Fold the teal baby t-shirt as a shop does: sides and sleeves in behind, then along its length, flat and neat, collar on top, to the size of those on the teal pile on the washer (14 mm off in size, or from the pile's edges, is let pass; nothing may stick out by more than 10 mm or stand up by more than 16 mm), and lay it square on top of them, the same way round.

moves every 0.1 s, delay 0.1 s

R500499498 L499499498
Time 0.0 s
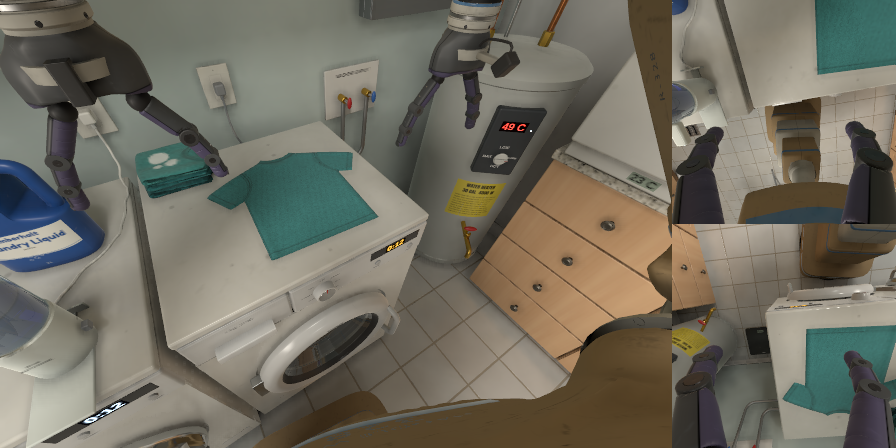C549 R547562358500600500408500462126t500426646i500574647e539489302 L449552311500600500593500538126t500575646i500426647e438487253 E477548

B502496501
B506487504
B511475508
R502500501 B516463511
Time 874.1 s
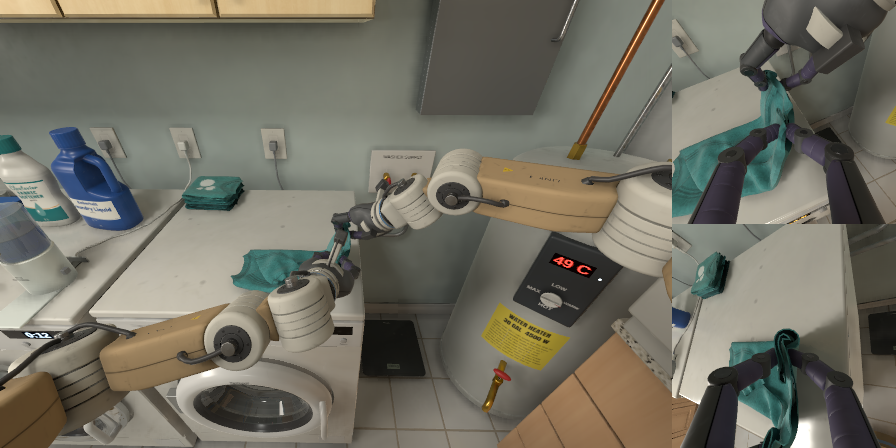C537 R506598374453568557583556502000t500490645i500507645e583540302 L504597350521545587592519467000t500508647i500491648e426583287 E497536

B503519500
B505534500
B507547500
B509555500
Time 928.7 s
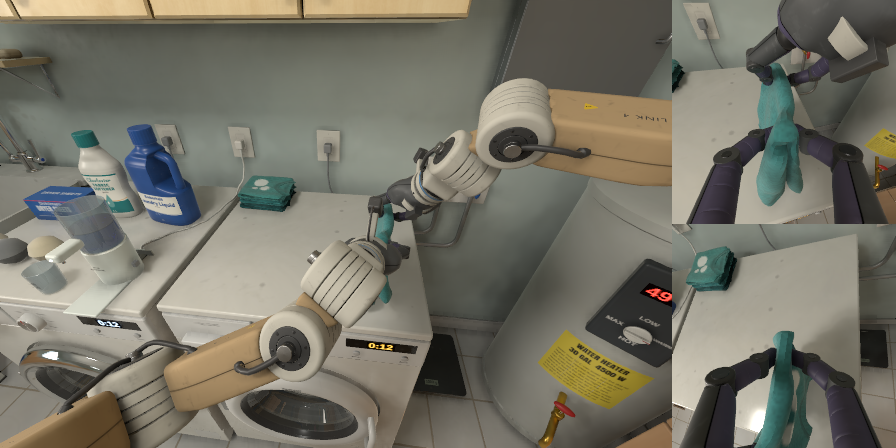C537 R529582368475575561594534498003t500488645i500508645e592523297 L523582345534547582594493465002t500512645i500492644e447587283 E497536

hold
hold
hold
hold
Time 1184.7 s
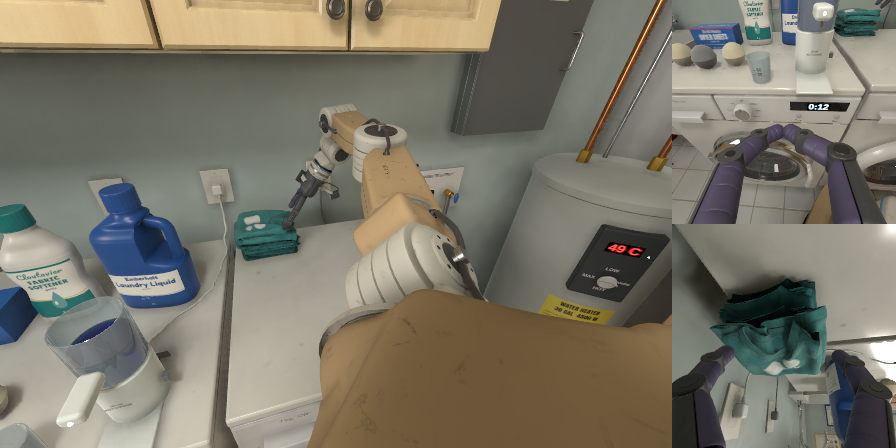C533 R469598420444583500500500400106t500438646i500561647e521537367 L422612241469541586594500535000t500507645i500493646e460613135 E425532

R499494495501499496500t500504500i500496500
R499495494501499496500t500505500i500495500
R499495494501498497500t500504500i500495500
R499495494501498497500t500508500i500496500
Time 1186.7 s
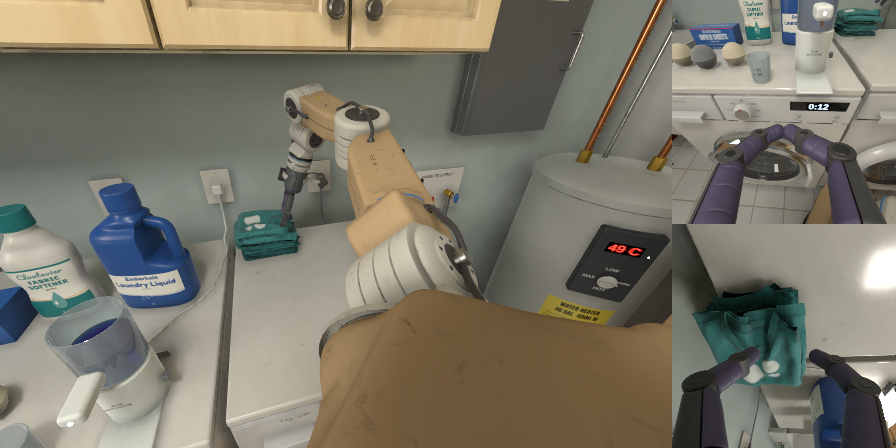C533 R466595413468595501511504401049t500468646i500533647e512530365 L422612241469541586594500535000t500507645i500493646e460613135 E425532

R500500494501498496500t500505500i500495500
R500500494500499497500t500505500i500495500
R500500495500499497500t500505500i500495500
R499500495501498496500t500505500i500495500
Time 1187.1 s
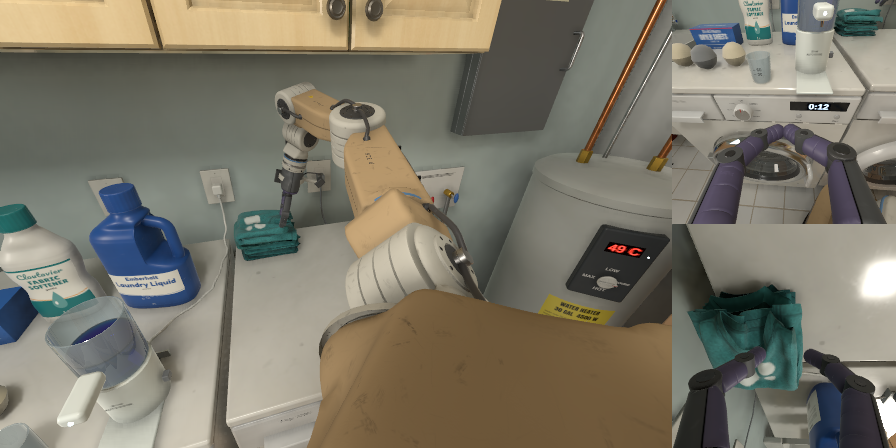C533 R466596411473596500513504401037t500474646i500527647e511529365 L422612241469541586594500535000t500507645i500493646e460613135 E425532

R499500494501498496500t500504500i500495500
R499500494501499497500i500498499
R500499496501500498500t500507498i500490497
Rt500501500i500497500
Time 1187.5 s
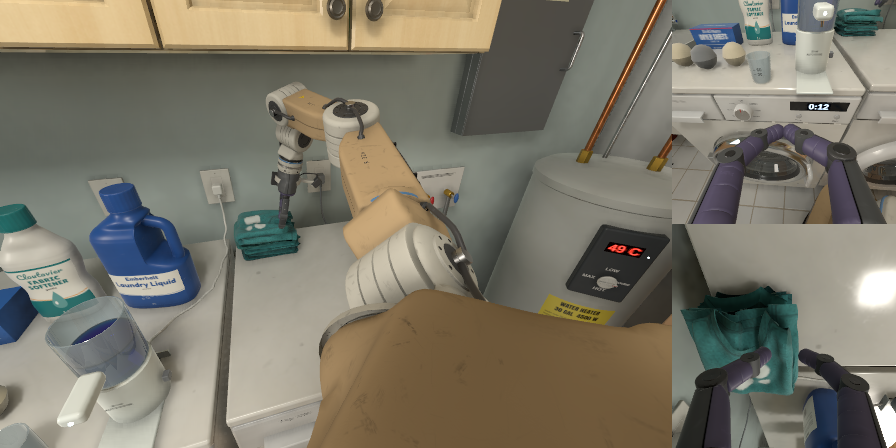C533 R465597410478597501516505401027t500479646i500522646e509529365 L422612241469541586594500535000t500507645i500493646e460613135 E425532

Rt500504499i500494499
Rt500497501i500502502
Ri500502501 Li500503498
R501501498
R501504498500499500500 Li500503499
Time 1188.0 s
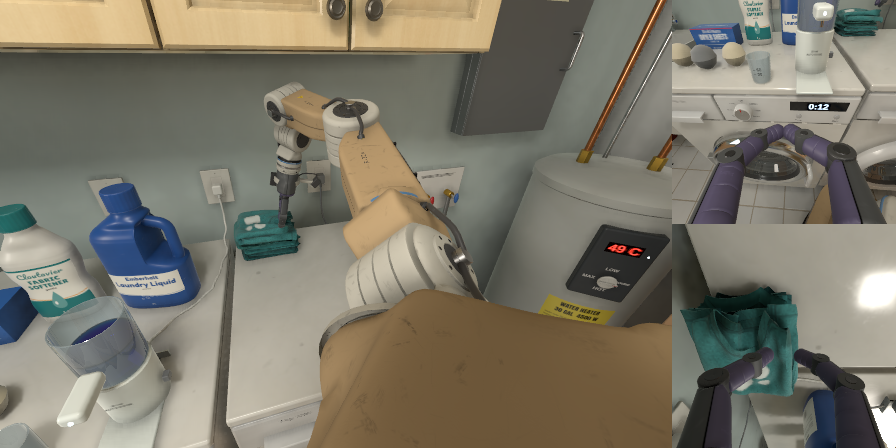C533 R465597410478598501516505401023t500480646i500519647e509529365 L422612241469541586594500535000t500507645i500493646e460613135 E425532

R501505498
R501505498
R501505498501500501500
R501505498
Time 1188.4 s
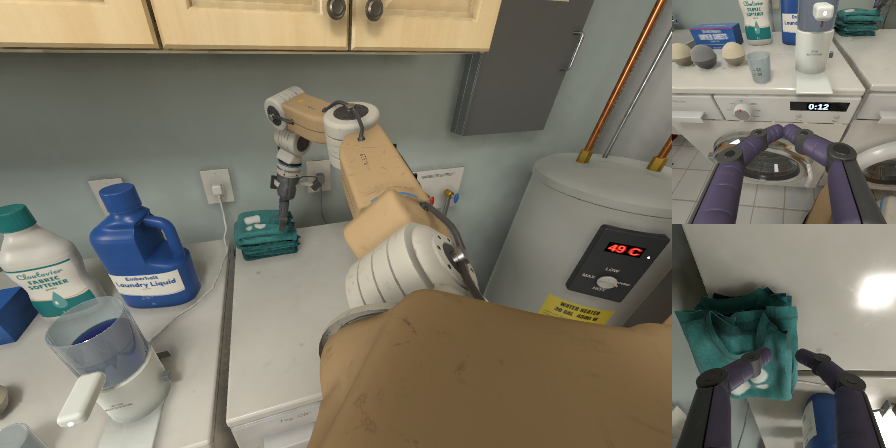C533 R465599410478598501517505402024t500479646i500520647e510530365 L422612241469541586594500535000t500507645i500493646e460613135 E425532

R501505499
R501505499501499500500
R501505498
R501504498
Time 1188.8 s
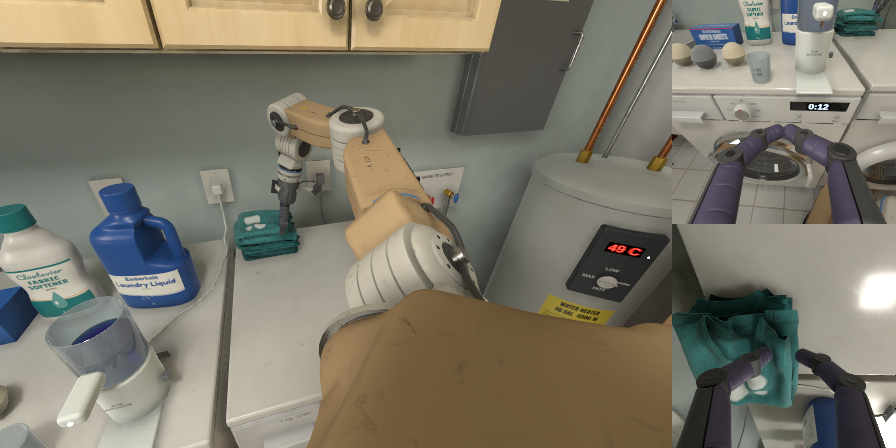C533 R465602410478597502517506402024t500479646i500520647e512532366 L422612241469541586594500535000t500507645i500493646e460613135 E425532

R501502498
hold
hold
hold
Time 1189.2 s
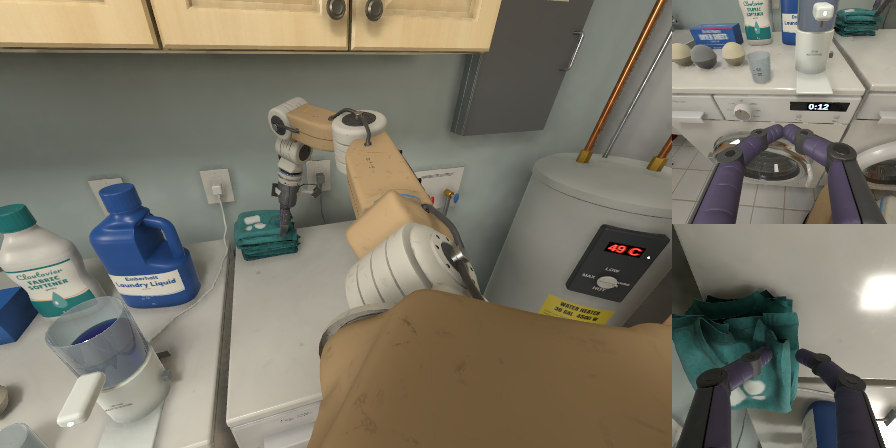C533 R465604410478597502517506402024t500479646i500520647e513533366 L422612241469541586594500535000t500507645i500493646e460613135 E425532

R501498498500500501500t500505500i500495500
hold
Rt500505500i500495500
R501498497t500505500i500495500
R501498496t500505500i500495500
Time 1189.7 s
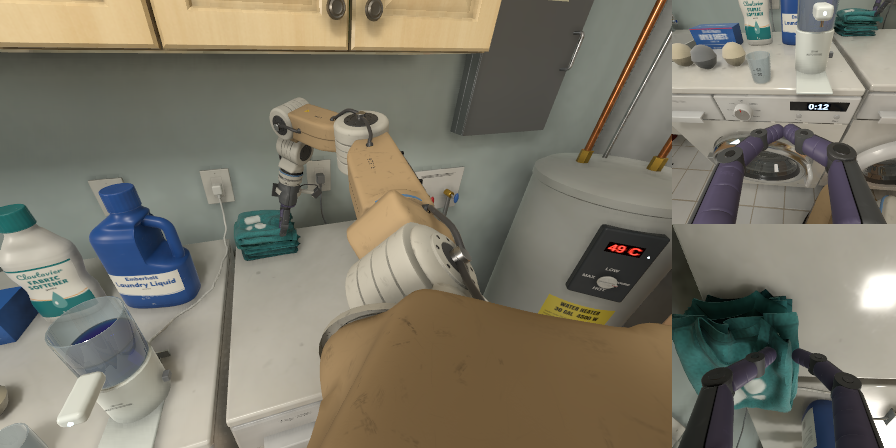C533 R465604410477597502517506402015t500484646i500516647e514533366 L422612241469541586594500535000t500507645i500493646e460613135 E425532

R501498496t500505500i500495500
Rt500505500i500495500
R501499497t500505500i500495500
Rt500506500i500494500 Li500504498
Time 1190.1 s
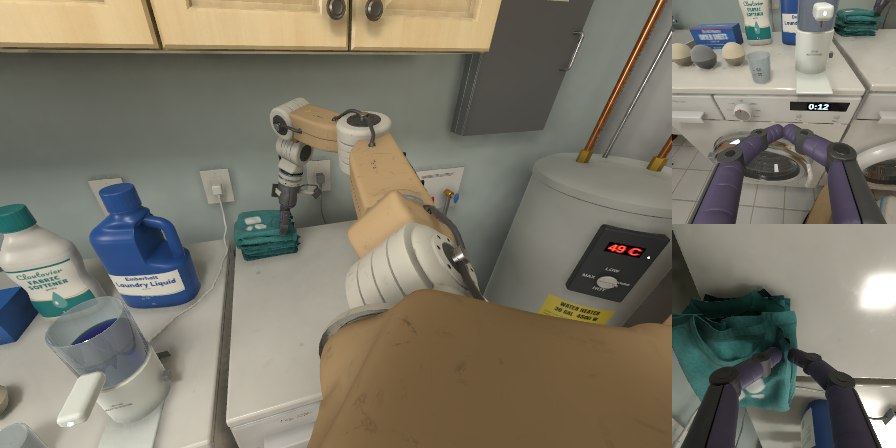C533 R465604409477597502517506402003t500490647i500510647e515533366 L422612241469541586594500535000t500507645i500493646e460613135 E425532

Rt500507499i500493499
Rt500506499i500492499
R501498498t500507497i500490496
Rt500512495i500484493
Rt500516493i500479490
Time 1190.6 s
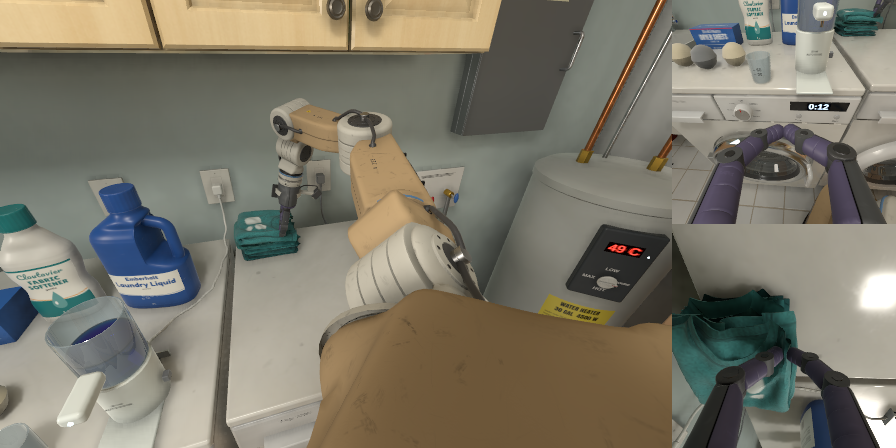C533 R465604409477597502517506402001t500492648i500509649e515534366 L422612241469541586594500535000t500507645i500493646e460613135 E425532

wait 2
R502497498
R503496499
R504496499 Li500503499
R504498499
R504499499
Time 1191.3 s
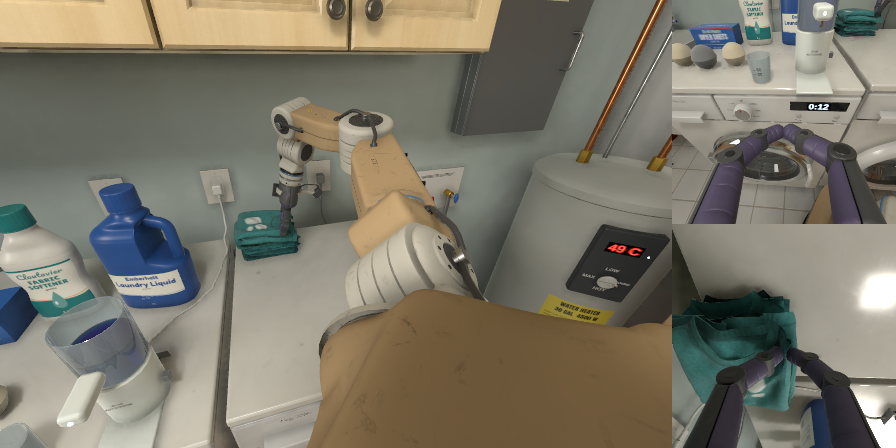C533 R466604409477597502517506402001t500492648i500509649e516534366 L422612241469541586594500535000t500507645i500493646e460613135 E425532

R504500499t500515493
R503500498t500509495i500487493
Rt500498497i500499496
Rt500490498i500508498
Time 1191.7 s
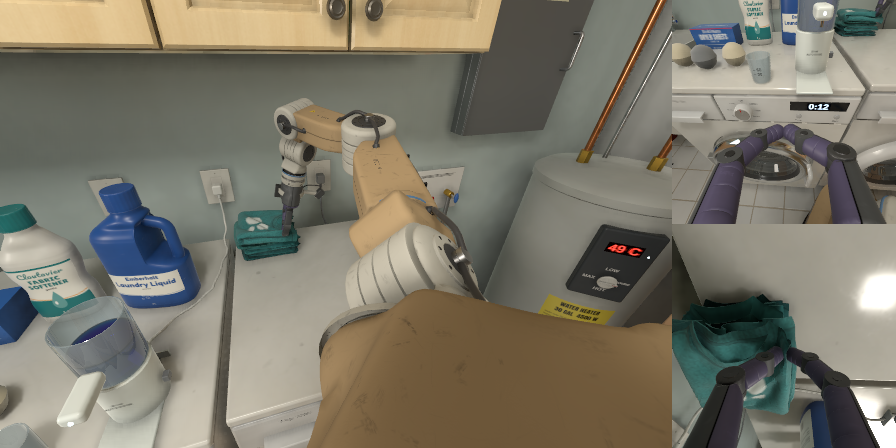C533 R467604409477597502517506402001t500492648i500509648e517534366 L422612241469541586594500535000t500507645i500493646e460613135 E425532

Rt500489499i500509499
Ri500509501
R501498498t500497500i500504500
Ri500501500
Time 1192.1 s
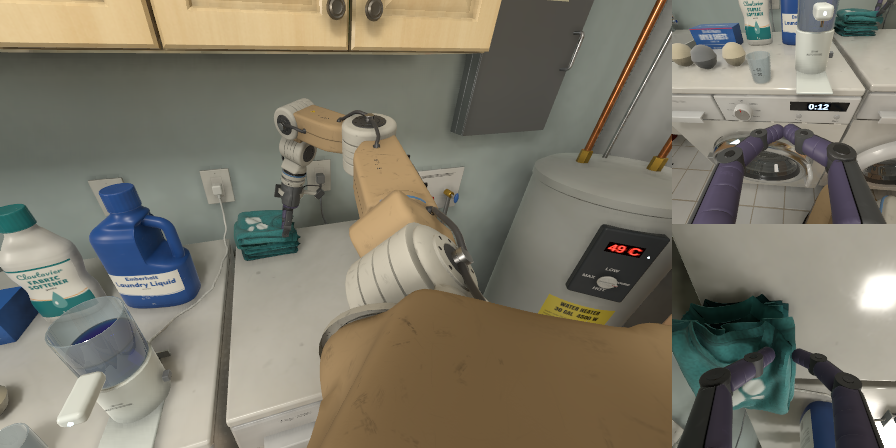C533 R467604409477597502517506402019t500481646i500517646e517534366 L422612241469541586594500535000t500507645i500493646e460613135 E425532

Rt500501500
R501498497
R501498496
R501498495
R501498495
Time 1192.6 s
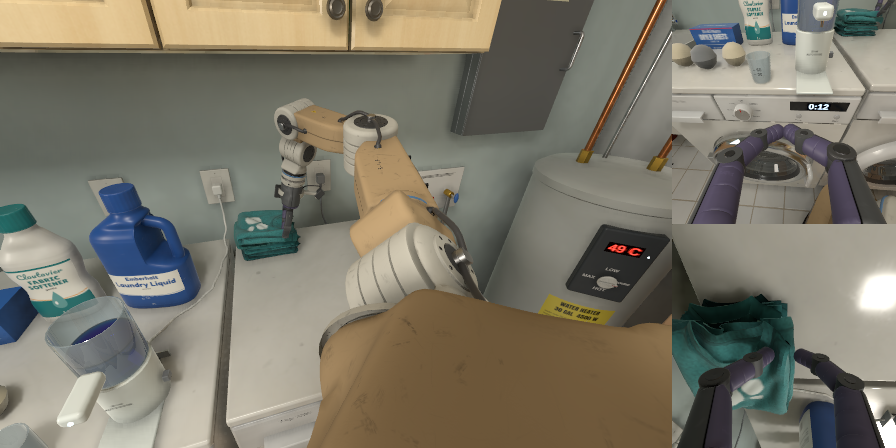C533 R467604408477597502517506402020t500482646i500518646e518534367 L422612241469541586594500535000t500507645i500493646e460613135 E425532

R502498496
R502498496
R501498496
R501498496
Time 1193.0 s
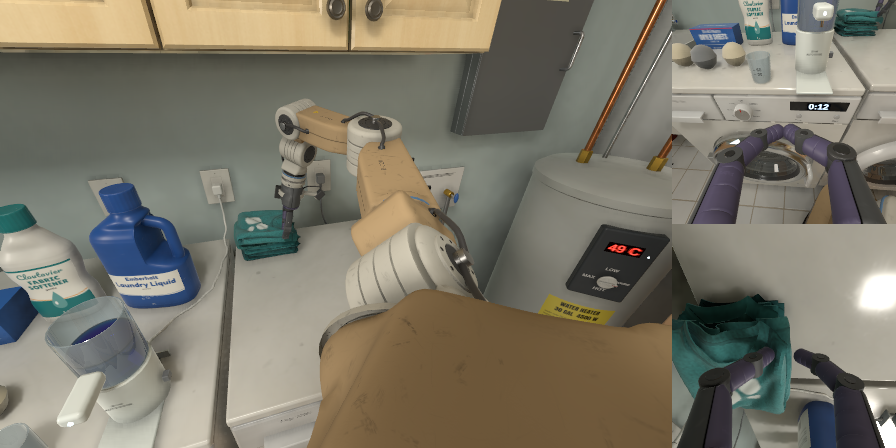C533 R467604407477597502517507402020t500482646i500518646e519535367 L422612241469541586594500535000t500507645i500493646e460613135 E425532

hold
hold
R501498498
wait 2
R501493499t500499500
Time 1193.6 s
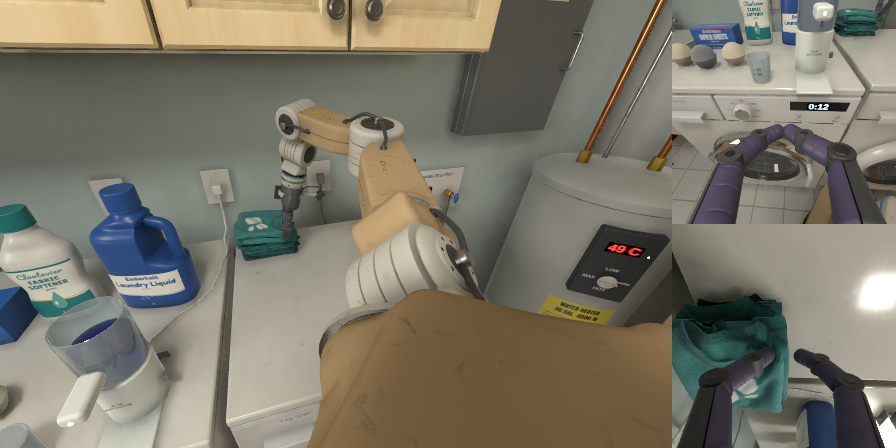C533 R467604406477597502517506402020t500482646i500518646e519535367 L422612241469541586594500535000t500507645i500493646e460613135 E425532

R501488499
R500485499
R500486500
R501487500
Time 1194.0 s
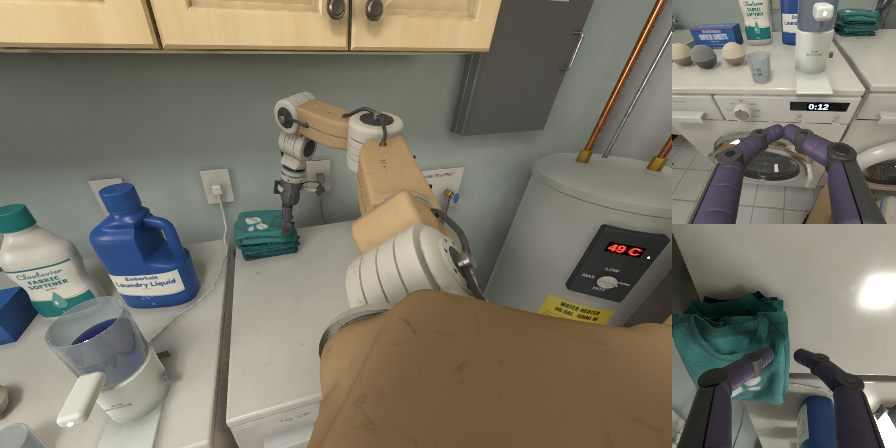C533 R467600407477597502517506402021t500481646i500518646e518532366 L422612241469541586594500535000t500507645i500493646e460613135 E425532

R501489501i500501500
R500491501502497499500
R500494500504494497500t500499500i500502500
R500496500506490496500i500501500
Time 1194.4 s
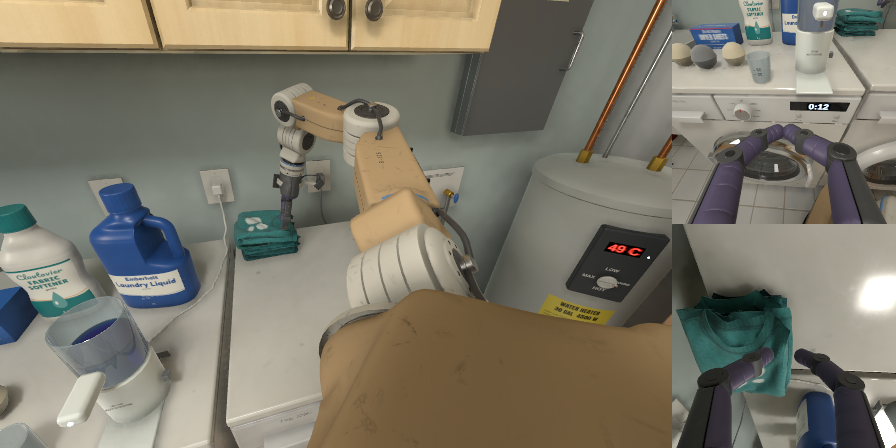C533 R467597408478598504522508403022t500480646i500519646e516529365 L422612241469541586594500535000t500507645i500493646e460613135 E425532

R499497501507488495500t500498500i500502500
R499497502507486494500
R498497502508486494500t500498500i500502500
R498497502508486495500 Li500504498
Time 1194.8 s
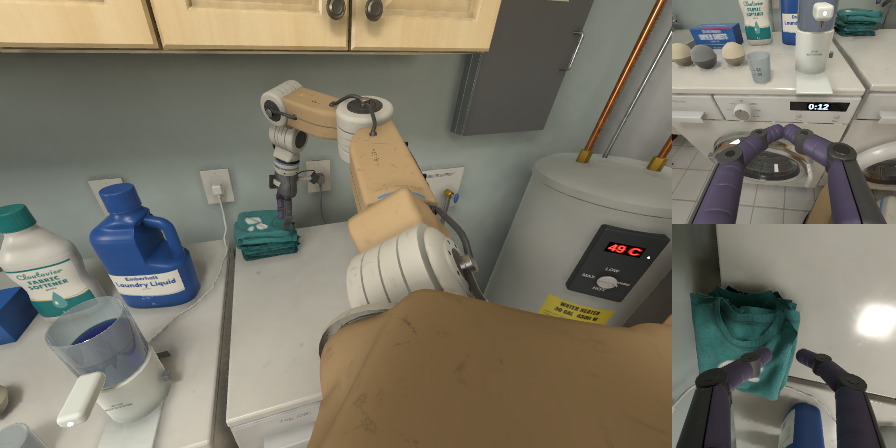C533 R466596409484598509538514409025t500479646i500521646e514528365 L422612241469541586594500535000t500507645i500493646e460613135 E425532

R498497502508487495500t500498500i500502500e495494498
R498497503508486494500
R497497503508486494500t500498500i500502500 Li500504499
R497498503508486494500
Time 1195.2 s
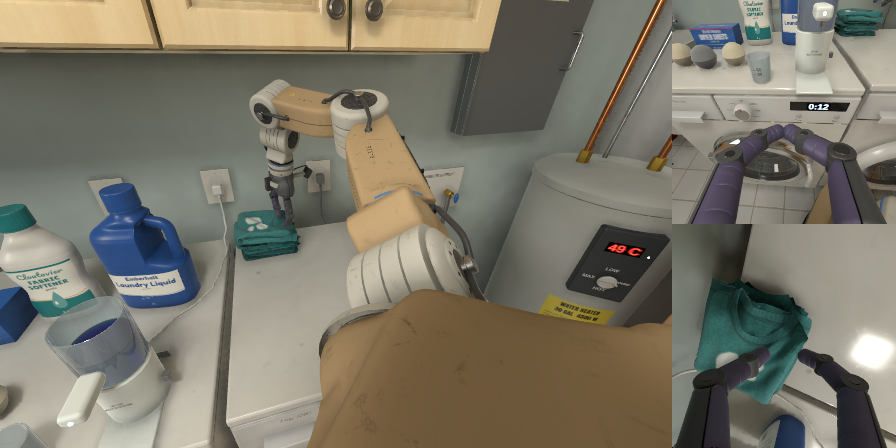C533 R465596411490598517557520420029t500477646i500523647e512525364 L422612241469541586594500535000t500507645i500494646e460613135 E425532

R496497504508486495500t500498500i500502500
R496497504508486495500
R496497504508486494500t500498500i500502500
R495498505508486494500
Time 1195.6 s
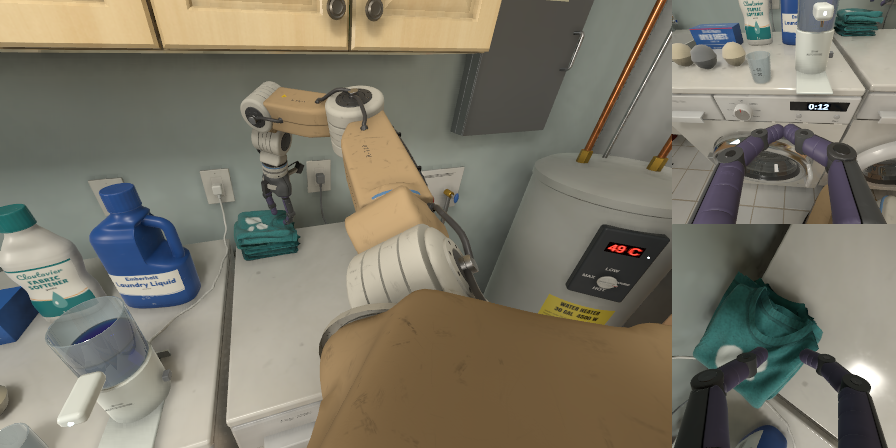C533 R464595413493596526573523436033t500475646i500525647e511524364 L422612241469541586594500535000t500507645i500494646e460613135 E425532

R495498506507487495500t500498500i500502500e494503500
R495498506507486495500e495506501
R495498506508486494500t500498500i500502500e496506501
R495498506508486494500e496505501
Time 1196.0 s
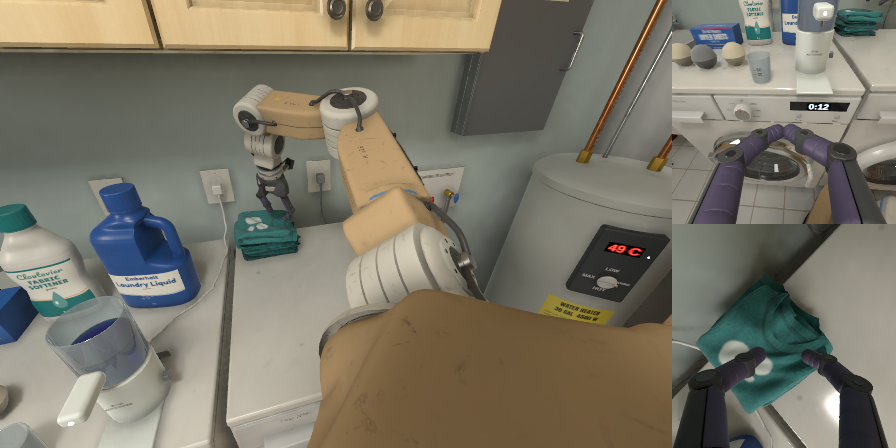C533 R461595417495593536588521456038t500472646i500527647e508525364 L422612241469541586594500535000t500507645i500494646e460613135 E425532

R494498506508486495500t500498500i500502500e497504501 Li500503498
R494498507508486495500i500502500e498505501
R494498507508486495500t500498500i500502500e497504501
R493498508508486494500i500502500e497507501
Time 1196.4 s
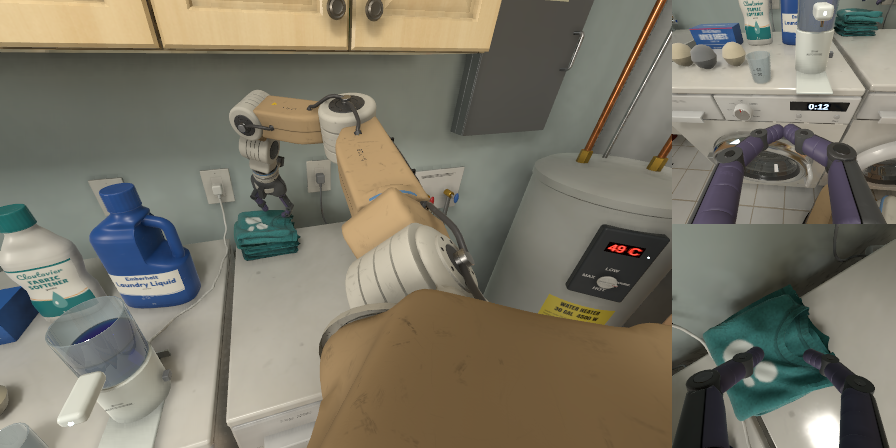C533 R458595420495590544595518475042t500470646i500529647e508527364 L422612241469541586594500535000t500507645i500493646e460613135 E425532

R493498508508486494500t500498500i500502500
R493498508508487495500
R493498509508487495500t500498500i500502500
R493498509508486495500e500508502
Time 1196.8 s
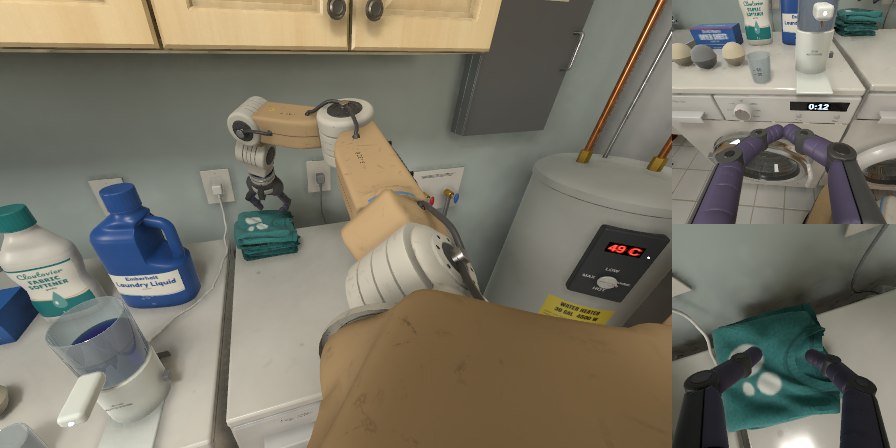C533 R455595424493585552599511496046t500468646i500531647e507528364 L422612241469541586594500535000t500507645i500493646e460613135 E425532

R492498509508486495500t500498500i500502500e500511503
R493499510508486495500i500502500e501510503
R492498510508487495500e501507501
R495498505505491497500e500505501
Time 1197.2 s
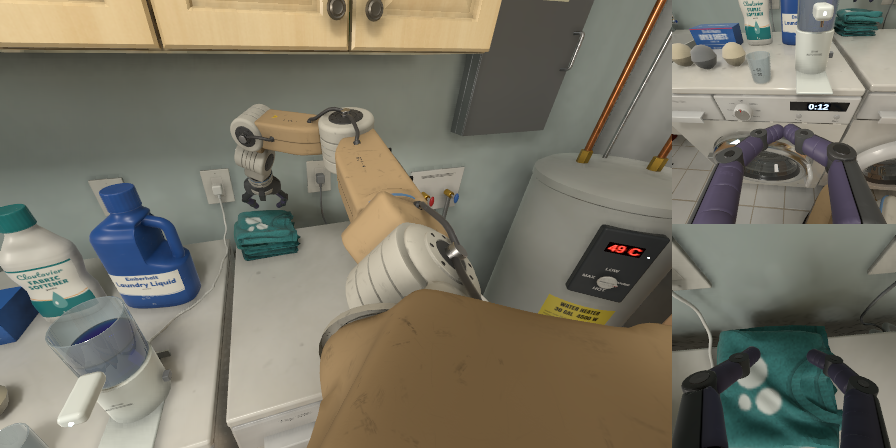C533 R451595430488579560598501519050t500466646i500533647e508532365 L422612241469541586594500535000t500507645i500493646e460613135 E425531

R499498501
hold
hold
R501502499500501501500
